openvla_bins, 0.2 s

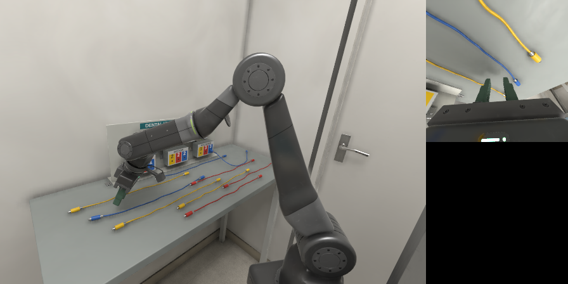R -312 188 647, -49 83 27, 0 31 -95, 27. Base. Camera 1298, 8 -95 -31

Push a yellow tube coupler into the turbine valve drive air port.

139 123 141 126 157 136 64 128 128 128
